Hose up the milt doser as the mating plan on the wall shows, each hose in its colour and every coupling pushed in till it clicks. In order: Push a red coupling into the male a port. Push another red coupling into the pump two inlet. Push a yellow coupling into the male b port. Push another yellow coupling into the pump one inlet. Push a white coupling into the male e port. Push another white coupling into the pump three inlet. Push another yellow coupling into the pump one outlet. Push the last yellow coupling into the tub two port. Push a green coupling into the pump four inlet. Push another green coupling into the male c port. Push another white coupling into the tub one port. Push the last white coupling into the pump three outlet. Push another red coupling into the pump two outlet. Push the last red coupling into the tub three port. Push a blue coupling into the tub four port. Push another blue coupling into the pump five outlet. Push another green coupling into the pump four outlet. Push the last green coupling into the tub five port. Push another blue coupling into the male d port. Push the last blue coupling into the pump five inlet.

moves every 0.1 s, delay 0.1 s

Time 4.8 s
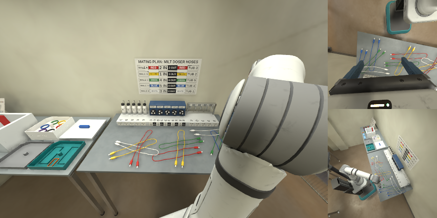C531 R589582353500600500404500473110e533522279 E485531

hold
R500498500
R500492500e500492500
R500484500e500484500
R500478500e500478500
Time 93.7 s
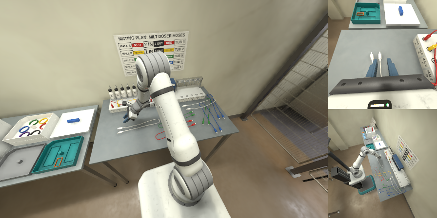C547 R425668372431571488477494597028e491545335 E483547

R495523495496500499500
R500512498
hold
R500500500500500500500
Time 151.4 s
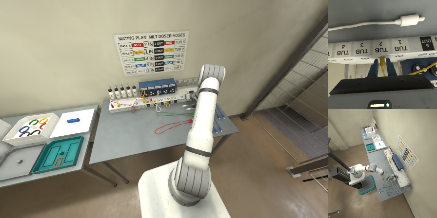C547 R555673455481557580403500477022e550564357 E483547

R507470470
R507460465500501498500
R506460463496500490500
R504467464491497481500
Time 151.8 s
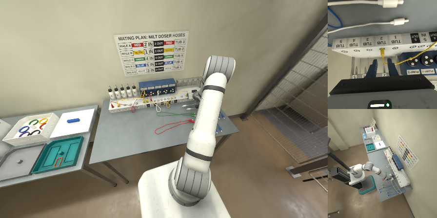C547 R558660443484558580402503478028e550552348 E483547

R501478469487494475500
R501487474485492472500
R500494476483491471500
R499497476482490471500
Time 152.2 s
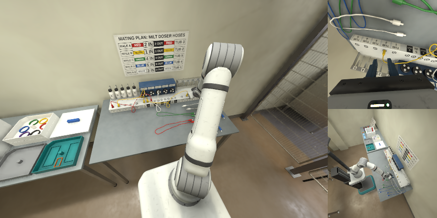C547 R559652430501574568411532466028e543538334 E483547

R498500476480489473500
R497503476479489474500
R496507477478489476500
R496508478477488476500
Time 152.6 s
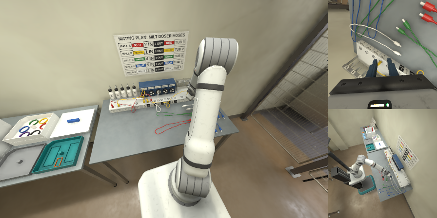C547 R558652420522585547434549442028e536534331 E483547

R496510479476488477500
R495512481475488478500
R495514483475489479500
R495516484474489480500
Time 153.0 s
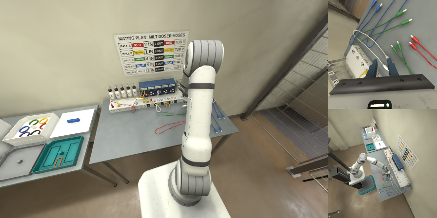C547 R557656413541587527459544420028e529536335 E483547

R496518485474490480500
R496521485474491481500
R495528486476492485500
R495534487480494490500
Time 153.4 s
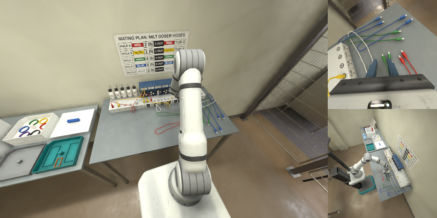C547 R555664406565576501484515402028e521545345 E483547

R497532491488497495500
R499524495494499498500
R500512498
hold
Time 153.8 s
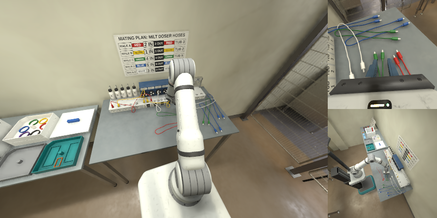C547 R554675403570571492489501401028e518557355 E483547

hold
hold
R507502499500501500493
R514505498500502500500
R519511497500503500500
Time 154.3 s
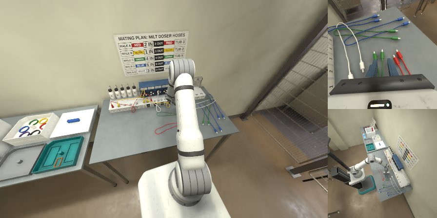C547 R555676402570571492488500401027e518558355 E483547

R519515497500503500500
R514519497
R509519499500501500500
R504516499
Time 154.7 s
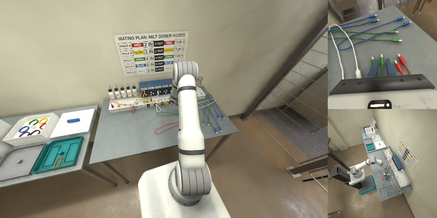C547 R562682401570571489484500401021e522562358 E483547

R501511500
hold
hold
R500503500500500500479
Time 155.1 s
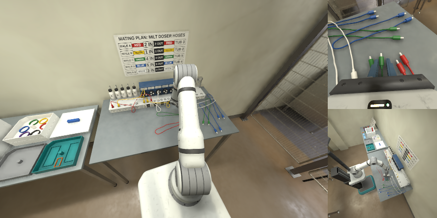C547 R563687401570570489484500401021e523565361 E483547

hold
hold
hold
R500503503501500501500
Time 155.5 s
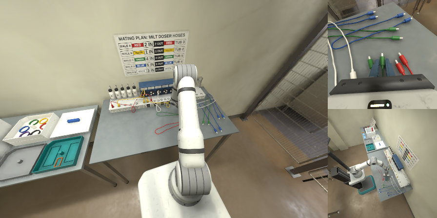C547 R563687401570570488484500401015e523565361 E483547

hold
hold
hold
R499490503503499501500
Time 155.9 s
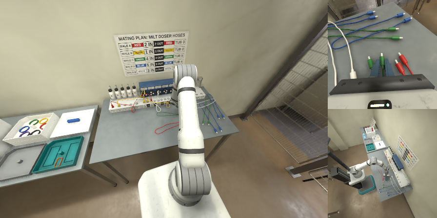C547 R563687401570570488483499401013e523565361 E483547

R497476503505500502500
R491462503510503506500
R484457504515507512500
R480463507519510518500
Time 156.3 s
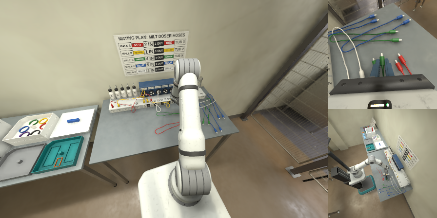C547 R560676402566575494481509402013e523557355 E483547

R479472507521512522500
R477478509522514523500
R475480510522514523500
R473482512521514523500
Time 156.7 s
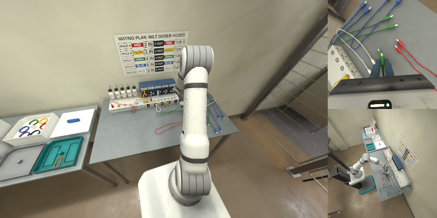C547 R551665405541591510458528414013e526541341 E483547

R470483513521514523500
R467485516522514522500
R465487518522515522500
R463489520522515522500
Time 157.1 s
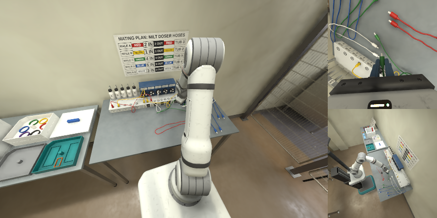C547 R538658411515593533432534435013e527534331 E483547

R463491522521515522500
R463494523519515522500
R464497524517514523500
R463502527517513525500
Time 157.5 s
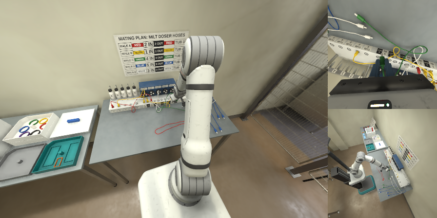C547 R524654421498582557411524462013e526532329 E483547

R460506531516512525500
R461511537513508519500
R464516542509503511500
R474519538505499505500
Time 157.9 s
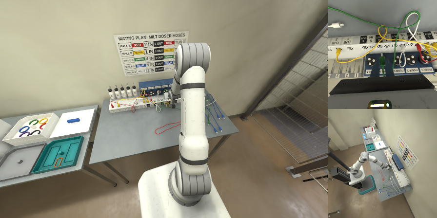C547 R508656434485567573402502478013e521538338 E483547

R485520528
R494518514
R497515505
R499510501
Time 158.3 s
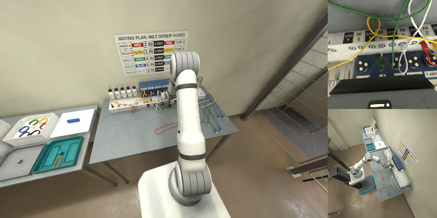C547 R503664444482564575403500477013e518548348 E483547

R500507500
hold
R500502499
hold
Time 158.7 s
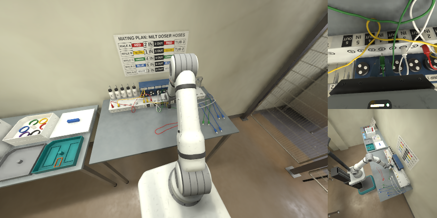C547 R503666444482564575403500477013e518551350 E483547

hold
hold
R500502498
R499504497
R499504498
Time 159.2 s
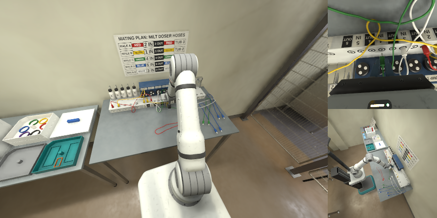C547 R503667444482564575403500477013e518551350 E483547

R500503499
hold
hold
hold
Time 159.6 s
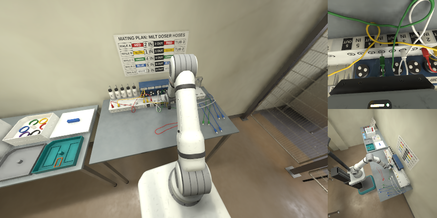C547 R502668443482564575403500477013e518551350 E483547

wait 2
R500500501
hold
R500502501
R500504500
R500506500
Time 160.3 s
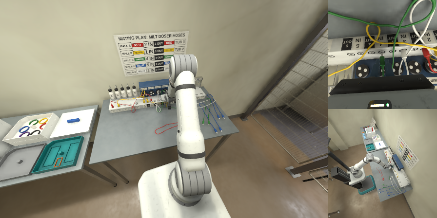C547 R502669444482564575403500477013e517552351 E483547

R500507500
R500506499
R500507499
hold
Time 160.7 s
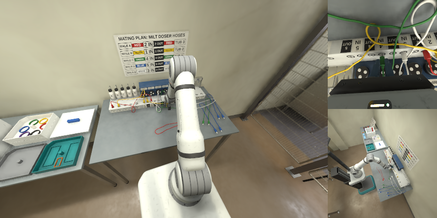C547 R502670444482564575403500477013e517553352 E483547

R500506499498500500500
hold
hold
R500508499
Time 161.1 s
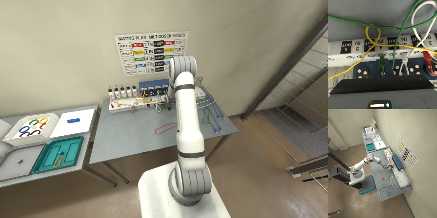C547 R502671444482564575403500477013e517554353 E483547

R500511499498500499500
R500513499
R500515499
R500515499496500500500
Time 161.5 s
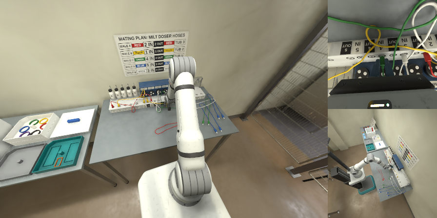C547 R502672444482564575403501477013e517554353 E483547

R500512498
hold
hold
R500505499498500499500
R500498500499500500500
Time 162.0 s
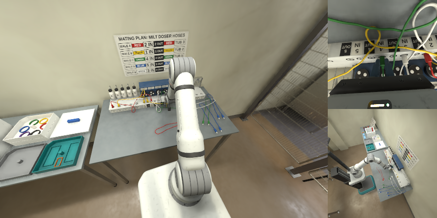C547 R502673444482564575403500477013e517555354 E483547

R500496500
R500496500500500500500
hold
hold
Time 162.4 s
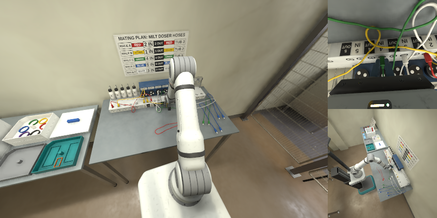C547 R502672443482565574403500477013e517554353 E483547

R500500500
R500502500501500500510
R500503500501500500509
hold
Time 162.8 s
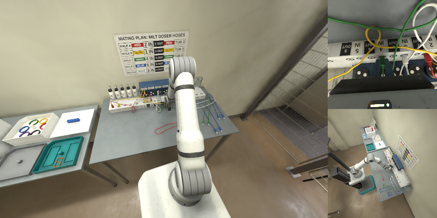C547 R502673444482564575403500477017e517555353 E483547

hold
R501499497
R502493490
R504483481500500500506
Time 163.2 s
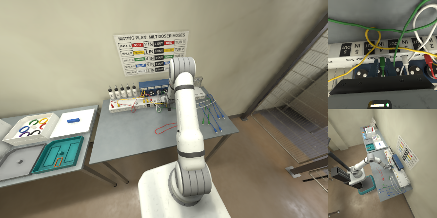C547 R502673444482564575403500477022e517555353 E483547

R507468473501501500500
R510458469501500499500
R515456469498497494500
R520461471493494487500
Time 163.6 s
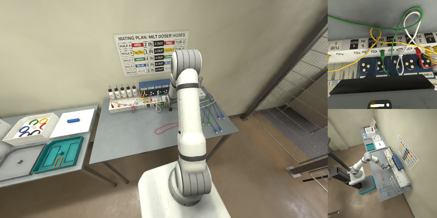C547 R505662434483563576403501477028e519544343 E483547

R523473476488490480500
R522484482486487477500
R520493489486489479500
R518497493487491482500
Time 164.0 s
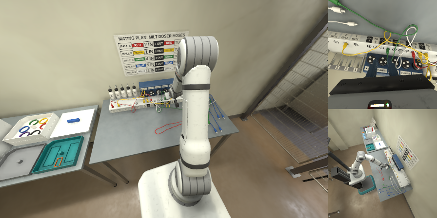C547 R512650424489574567408517466028e522532329 E483547

R516499494488491485500
R519500494486490484500
R524503494482488482500
R526507494479488479500
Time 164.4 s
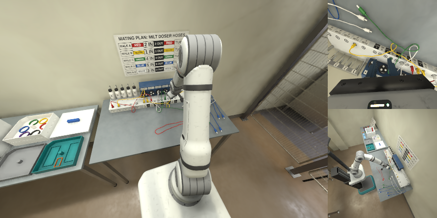C547 R520649421500586551420531449028e523531327 E483547

R526509495478488478500
R525511496478488477500
R524513497478489477500
R523515497477490478500
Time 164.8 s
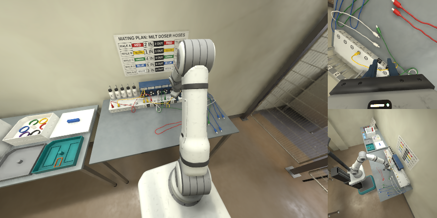C547 R531652418523594523444533424028e522536335 E483547

R521516498477490478500
R520519499476491478500
R520522499476493477500
R519529500479495481500
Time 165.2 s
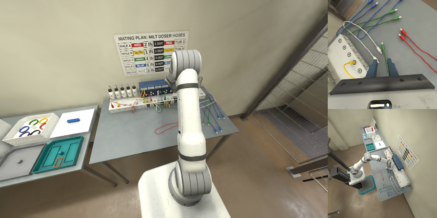C547 R539658418547588502463521410028e518548348 E483547

R518536500484498487500
R515534499490500492500
R508527499495500497500
R502515500498500499500
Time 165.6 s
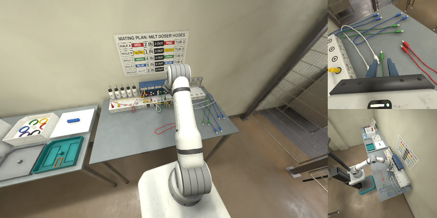C547 R548672417567572481471502404028e515567361 E483547

hold
hold
R500500500
R500500500500500500492
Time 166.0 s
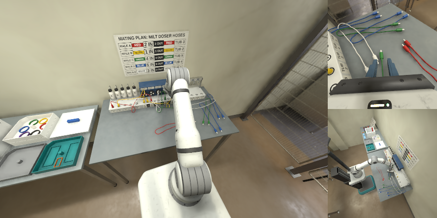C547 R548676418568570480471500404028e515570363 E483547

R505501499
R511503497500499500500
R518507496500498500500
R522512495500497500500
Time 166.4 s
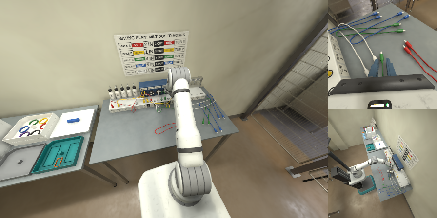C547 R551677417568570480472500404020e517570363 E483547

R519518496
R512520497
R506518499
R503514499
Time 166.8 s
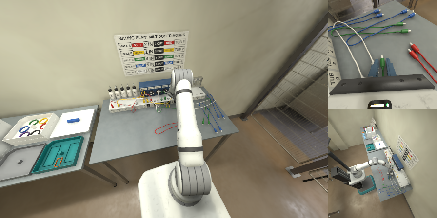C547 R557683416569570482474500403020e520572365 E483547

R501510500500499500480
hold
hold
hold
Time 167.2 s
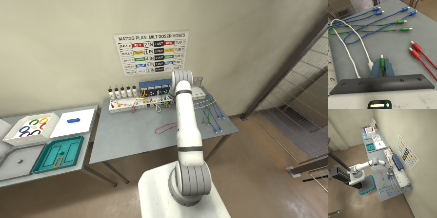C547 R558687416569570482475500403014e521575366 E483547

hold
hold
R498489501502499501500
R493475501503499502500
R479461498505500506500
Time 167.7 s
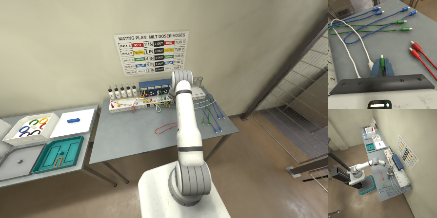C547 R558686415569571483475500403014e520573365 E483547

R465457495506501513500
R458463494507504522500
R457472494508508529500
R458480495509510533500
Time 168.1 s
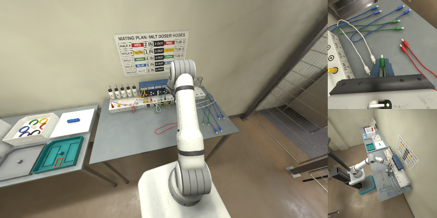C547 R546670414555583488473504404014e519556355 E483547

R458484496511511534500
R457486496512512533500
R454486497513513532500
R448487497514514531500
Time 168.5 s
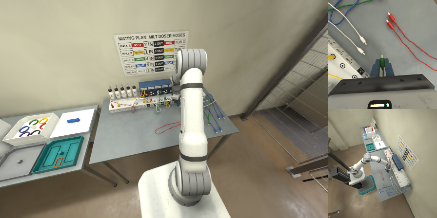C547 R528663412512599497457502410014e523544344 E483547

R444487497515515529500
R441487498515516524500
R441488498515516519500
R439489498514516514500
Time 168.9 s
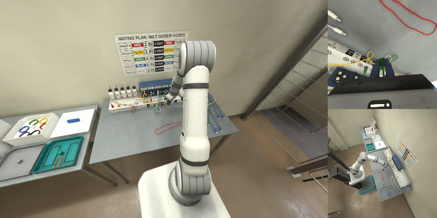C547 R506658411475595519438499421014e523536334 E483547

R435490499512517509500
R432492499510517505500
R432494499508517503500
R447496499506513501500
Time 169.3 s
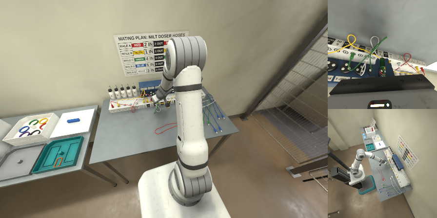C547 R484654410469587539423502436014e512532328 E483547

R468497500503508501500
R485498501502504501500
R490499500501503501500
R489500500501503500500
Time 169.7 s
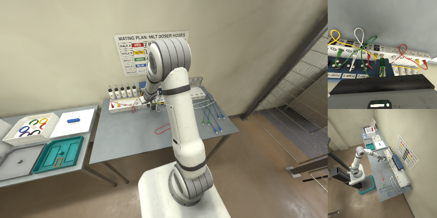C547 R465653410476583550413505450014e503533325 E483547

R488499501502503501500
R489499501502502501500
R489499501502502501500
R488500500502503501500
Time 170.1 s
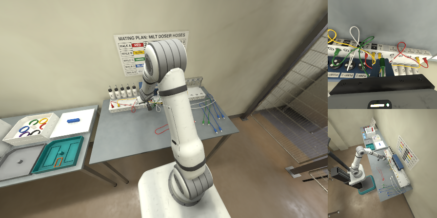C547 R460653410477582552411505454014e500534325 E483547

R489500500502503501500
R489499500502503501500
R489499500502503501500
R477500502504506502500
